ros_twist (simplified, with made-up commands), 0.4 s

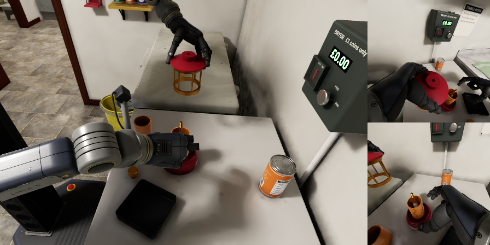R 535 -104 143, -1 65 -76, 100 7 4, 77, tips 15 1 124, 24 93 125, 7 93 125, -10 40 66, -22 39 59. L 562 115 268, -3 -70 -71, -100 4 1, 95, tips 14 10 124, 20 -105 124, 3 -96 125, -12 -93 122, -27 -92 108. Base. Camera 565 -485 556, -1 75 -66, 100 5 5

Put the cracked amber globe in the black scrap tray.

right_twist: {linear: {x: 0.042, y: 0.013, z: 0.006}, angular: {x: 0.17, y: 0.08, z: -0.21}}
right_gripper: {position: 0.078}
right_thumb: {thumb_x: 0.000, thumb_y: 0.000, thumb_z: 0.000}
right_index: {index_x: 0.000, index_y: 0.000, index_z: 0.000}
right_middle: {middle_x: 0.000, middle_y: 0.000, middle_z: 0.000}
right_ring: {ring_x: 0.000, ring_y: 0.000, ring_z: 0.000}
right_little: {little_x: 0.000, little_y: 0.000, little_z: 0.000}
left_twist: {linear: {x: 0.000, y: 0.001, z: 0.000}, angular: {x: 0.00, y: 0.00, z: 0.00}}
left_gripper: {position: 0.081}
left_thumb: {thumb_x: 0.000, thumb_y: 0.000, thumb_z: 0.000}
left_index: {index_x: 0.000, index_y: 0.000, index_z: 0.000}
left_middle: {middle_x: 0.000, middle_y: 0.000, middle_z: 0.000}
left_ring: {ring_x: 0.000, ring_y: 0.000, ring_z: 0.000}
left_little: {little_x: 0.000, little_y: 0.000, little_z: 0.000}
cmd_vel: {linear: {x: 0.000, y: 0.000}, angular: {z: 0.000}}
